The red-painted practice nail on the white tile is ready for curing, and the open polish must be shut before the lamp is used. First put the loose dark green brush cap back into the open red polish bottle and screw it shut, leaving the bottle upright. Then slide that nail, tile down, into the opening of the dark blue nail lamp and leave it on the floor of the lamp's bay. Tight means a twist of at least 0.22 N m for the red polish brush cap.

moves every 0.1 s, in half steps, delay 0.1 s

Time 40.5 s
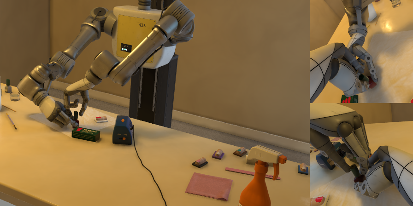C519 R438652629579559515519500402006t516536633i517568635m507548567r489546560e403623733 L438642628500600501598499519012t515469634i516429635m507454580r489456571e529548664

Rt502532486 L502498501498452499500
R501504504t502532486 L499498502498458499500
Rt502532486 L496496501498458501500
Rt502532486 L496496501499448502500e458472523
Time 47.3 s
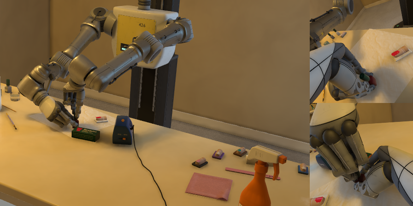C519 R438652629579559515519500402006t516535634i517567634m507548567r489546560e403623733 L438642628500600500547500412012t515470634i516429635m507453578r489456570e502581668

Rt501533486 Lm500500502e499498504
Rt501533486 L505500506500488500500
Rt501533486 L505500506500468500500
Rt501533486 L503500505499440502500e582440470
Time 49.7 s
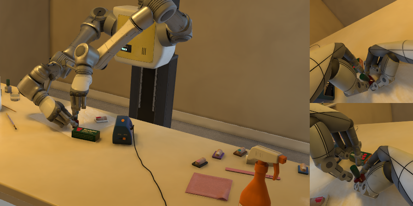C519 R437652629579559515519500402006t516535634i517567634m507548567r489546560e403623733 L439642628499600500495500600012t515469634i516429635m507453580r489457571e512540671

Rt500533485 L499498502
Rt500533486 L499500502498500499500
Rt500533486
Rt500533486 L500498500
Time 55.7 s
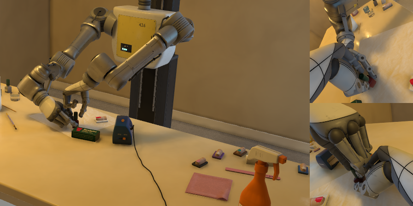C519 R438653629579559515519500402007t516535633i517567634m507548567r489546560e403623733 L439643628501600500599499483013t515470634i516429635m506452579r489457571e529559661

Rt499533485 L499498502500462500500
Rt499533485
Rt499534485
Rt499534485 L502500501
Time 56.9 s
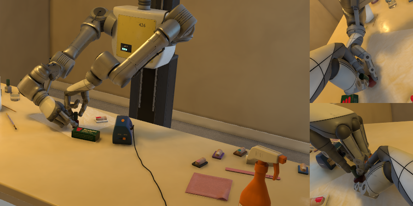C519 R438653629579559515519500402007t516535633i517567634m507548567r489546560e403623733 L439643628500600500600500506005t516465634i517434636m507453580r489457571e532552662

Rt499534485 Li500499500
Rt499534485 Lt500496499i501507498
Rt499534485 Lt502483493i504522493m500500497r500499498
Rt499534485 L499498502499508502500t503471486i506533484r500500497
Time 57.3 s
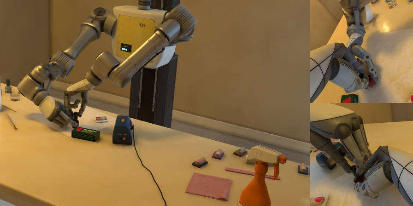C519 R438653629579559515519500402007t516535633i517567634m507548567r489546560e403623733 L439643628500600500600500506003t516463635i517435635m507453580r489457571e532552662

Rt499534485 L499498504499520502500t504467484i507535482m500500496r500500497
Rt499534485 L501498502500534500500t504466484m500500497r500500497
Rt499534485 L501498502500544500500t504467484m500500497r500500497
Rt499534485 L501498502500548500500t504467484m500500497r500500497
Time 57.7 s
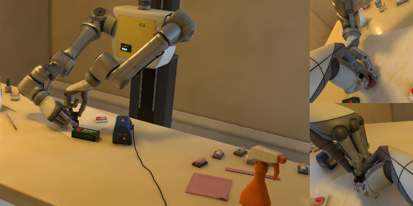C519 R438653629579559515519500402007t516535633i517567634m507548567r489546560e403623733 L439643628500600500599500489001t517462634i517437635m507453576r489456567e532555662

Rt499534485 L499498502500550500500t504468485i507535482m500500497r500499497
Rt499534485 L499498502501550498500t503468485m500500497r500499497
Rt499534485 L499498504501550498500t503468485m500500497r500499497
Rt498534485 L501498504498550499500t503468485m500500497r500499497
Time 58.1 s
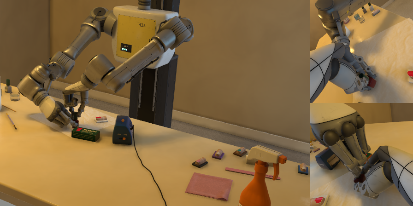C519 R438653629579559515519500402007t516535633i517567634m507548567r489546560e403623733 L439643628500600500589500455000t517461633i517437636m507453572r489455563e527563661

Rt498534485 L501498502498552499500t503469485m500500497
Rt498534485i506468485 L501498502501552498500t503469485i507536481m500499497r500499498
Rt498534485 L499498502501550498500t503469485r500499499
Rt498534485 L499498502499542498500t503470486
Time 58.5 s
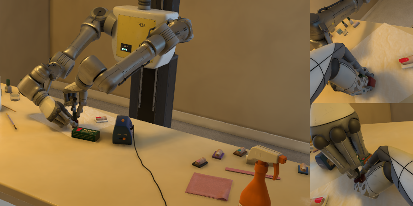C519 R437653628579559514518500402007t516535633i517567634m507548567r489546560e403623733 L439643628499600500567501426000t517460633i517437636m507452569r489454560e516571663

Rt499534485 L501498504499532498500t503470486
Rt498534485 L501498504499518498500t503470486
Rt498534485 Lt503471486
Rt498534485 Lt503471486
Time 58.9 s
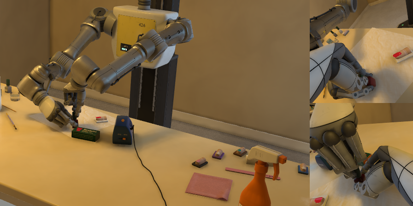C519 R437652628579559515518500402007t516535633i517567634m507548567r489546560e403623733 L438643628500600500552500415000t517459633i518439635m507452568r489454560e506578666

Rt498534485 Lt503471486
Rt498533485 Lt502475489i504527486
Rt498533485 Lt500490497i501511496
Rt498533485 Lt500501500i500499500
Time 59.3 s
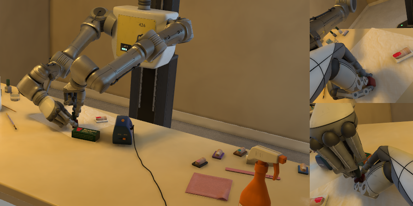C519 R437652629579559515519500402006t516535633i517567634m507548567r489546560e403623733 L438643629500600500552500414000t517459633i519441635m507452568r489454560e505579666

Rt498533485 Li499499500
Rt498533485 Li500499500
Rt498533485 Lt500500499
Rt498533485 Lt500502500i500498500
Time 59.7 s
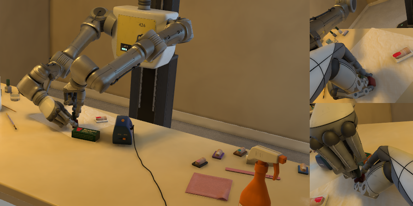C519 R437652629579559515519500402006t516535633i517567635m507548567r489546560e403623733 L438643628500600500552500414001t517462633i518438635m507452568r489454560e505579666

Rt498533485 Lt499507500i499493499m500500502r500501503
Rt498533485 Lt498512501i498487499m500500504r500501506
Rt498533485 Lt498512501i498487499m500501504r500501506
Rt498533485 Lt499506501i499494501m500501508r500501506
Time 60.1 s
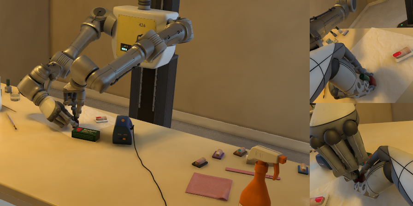C519 R437653629579559515519500402006t516535633i518567635m507548567r489546560e403623733 L438643628500600500552500414014t515470633i517429634m507452571r489455564e505579666

Rt498533485 Lt500500501i500500501m500500507r500501505
Rt498533485 Lm500500506r500501504
Rt498533485 Li500502500
Rt498533485 Lm500500502
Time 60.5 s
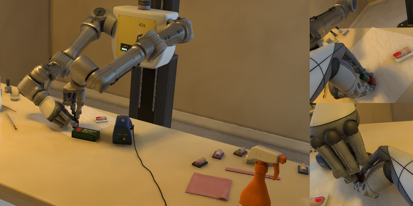C519 R437653629579559515519500402006t516535633i518567635m507548567r489546560e403623733 L438643628500600500552500415018t515473635i517426635m507453578r489456570e505579666

Rt498533485
Rt498533485 Lm500500501
Rt498533485
Rt498533485 Lr500500501
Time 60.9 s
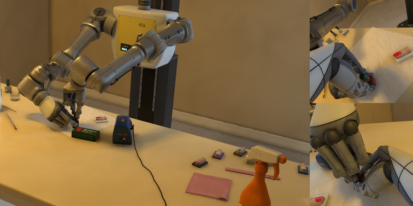C519 R437653629579559515519500402006t516535633i518567635m507548567r489546560e403623733 L438643628500600500552500415017t515473635i517426635m507453580r489456571e505579666

Rt498533485 Le491506504
Rt498533485 Le489496503
Rt498533485 L503498505e490492505
Rt498533485 Le488492505
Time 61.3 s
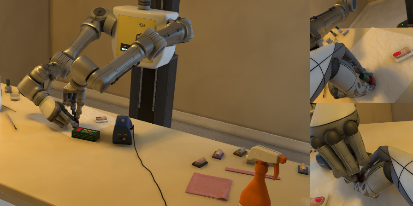C519 R438653629579559515519500402006t516535633i518567635m507548567r489546560e403623733 L438643628500600500552500415017t515473635i517426635m507453580r489456572e505577666

Rt498533485 L503498505500486500500
Rt498533485 L503496505500466500500
Rt498533485 L505496504500440500500e584464475
Rt498533485 L501492502499414502500
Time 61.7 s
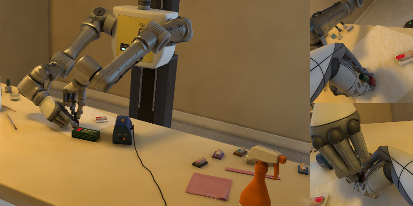C519 R437653629579559515519500402006t516535633i518567635m507548567r489546560e404623733 L439643628501600500565499424017t515473635i517426635m507453580r489456572e508570665

Rt498533485 L500490500499400504500
Rt498533485 L499492504499394502500
Rt498533485 L499496504499394502500
Rt498533486 L497496503499394502500
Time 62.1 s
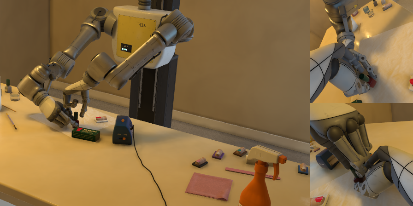C519 R438653629579559515519500402006t516535633i518567635m507548567r489546560e403623733 L439642628501600500599499485017t515473635i517426635m507453580r489456572e528557662

Rt498533486 L499496502498410501500
Rt498533485 L499496502498434501500
Rt498533485 L499498502498452501500
Rt498533485 L497498503499458502500
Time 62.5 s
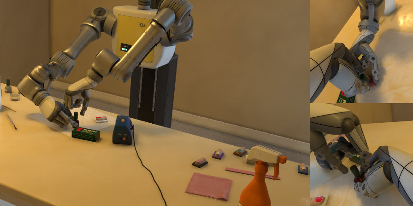C519 R438653629579559515519500402006t516535633i518567635m507548567r489546560e404623733 L439642628500600500591500541017t515473635i517426635m507453580r489456572e527541666

Rt499533485 L495496503499460502500
Rt499533485 L498498501498458499500e461476520
Rt499533485 L502502501499454498500
Rt499533485 L510510501499456496500e469494512
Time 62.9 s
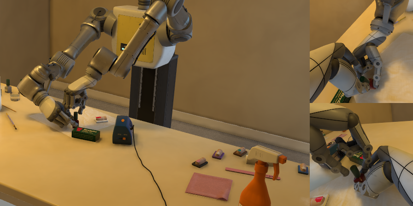C519 R438653629579559515519500402006t516535633i518567635m507548567r489546560e404623733 L438642628498600500576501565017t515473635i517426635m507453580r489456572e519534671

Rt499533485 L503504503499474498500e482502505
Rt499533486
Rt499533486 L499498502
Rt499533485
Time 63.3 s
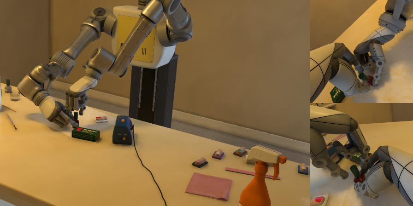C519 R438653629579559515519500402006t516535633i518567635m507548567r489546560e404623733 L439643628500600500564500577017t515473635i517426635m507453580r489456572e516532673

Rt499533485
Rt499533485
Rt499533485 L499498504
Rt499533485
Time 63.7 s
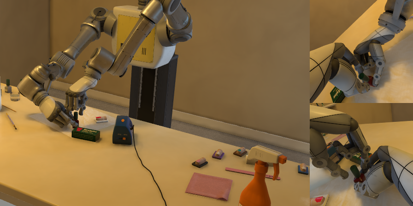C519 R438653629579559515519500402006t516535633i518567635m507548567r489546560e403623733 L439643628500600500564500577017t515473635i517426635m507453580r489456572e516532673

Rt499533485
Rt499533485
Rt499533485
Rt499533485 Lt501497500i500501500
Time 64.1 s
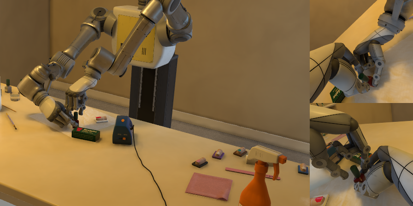C519 R438653629579559515519500402006t516535633i518567635m507548567r489546560e403623733 L439643628500600500564500577017t515473635i517426635m507453580r489456572e516532673

Rt499533485 Lt501494500i500505500
Rt499533486 L500498500t501494500
Rt499533486 Lt501495500i500505500
Rt499533485 Lt501495500i500505500
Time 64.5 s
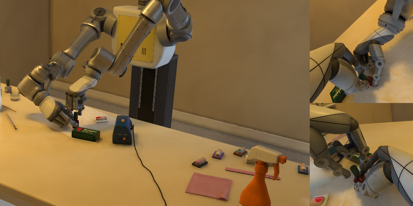C519 R438653629579559515519500402006t516535633i518567635m507548567r489546560e403623733 L438643628500600500564500577009t516467635i517430636m507453580r489456572e516532673

Rt499533485 Lt501495500i500505500
Rt499533485 Lt501495500i500505500
Rt499533486 Lt500500499i501505500
Rt499533486 Lt501493498i501506498r500500499
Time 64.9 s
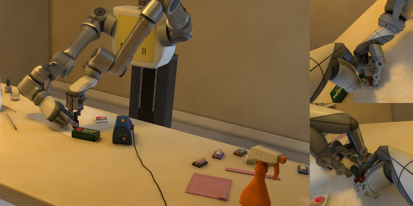C519 R438653629579559515519500402006t516535633i518567635m507548567r489546560e403623733 L438643628500600500564500577004t516464635i517435636m507453580r489456572e516532673

Rt499533485 Lt502479492i503519492m500500497r500500497
Rt499533485 Lt504466485i506530485
Rt499533485 Lt505463483i507533483m500500496r500500497
Rt499533485 L501498502500502500500t504464483m500500497r500500497
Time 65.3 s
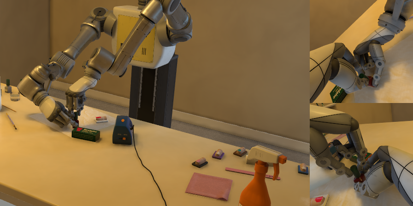C519 R438653629579559515519500402006t516535633i518567635m507548567r489546560e403623733 L438643628500600500564500577001t516462634i517437635m507453577r489456569e516532673

Rt499533485 L501498502500508500500t504465483m500500497r500500497
Rt499533486 L501498502500518500500t504465483m500500497r500500497
Rt499533486 L499498502500532500500t504465483m500500497r500499497
Rt499533485 L500498500500542500500t503471487i505527487m500500497r500499497
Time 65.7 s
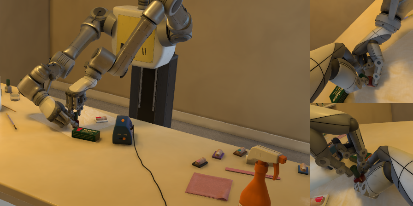C519 R438653629579559515519500402006t516535633i518567635m507548567r489546560e403623733 L439643628500600500571500571000t517461634i517437635m507452574r489456565e518533672

Rt499533485 L502498501500548500500t502479492i504520492m500500497r500499497
Rt499533485 L501498502500550500500t502476490i504524489m500500497r500499497
Rt499533485 L499498502500550500500t503473489i505528487m500500497
Rt499533486 L500498500500548500500t503470486i502529485m500499497r500499498
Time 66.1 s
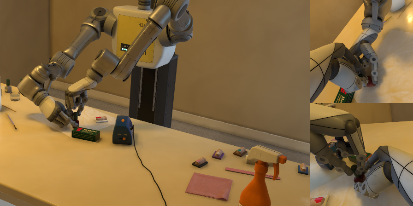C519 R437653629579559515519500402006t516535633i517568635m507548567r489546560e403623733 L438643629500600500590500543000t517459633i523442634m507452570r489454561e523537669

Rt499532486i506466483 L501496498499548502500t503471485i500521487
Rt499530487 L501498498501548502500t503471485i503521488
Rt498530487i506464483 L501498498502540501500t499505502i497489504m500502509r500502508
Rt498530487 L501498498500530500500i498493504m499502513r500503512
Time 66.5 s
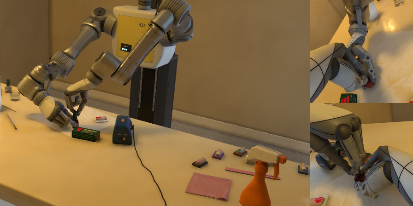C519 R437652628579559515519500402005t516537633i517569635m507548567r489546560e403623733 L438643629500600500599500510000t517457633i520447631m507451568r489454560e525542666

Rt498530487 L499498498500516500500r500502510
Rt498530488 Li499496503
Rt498529488 Li499498502
Rt498530487 Li499498502
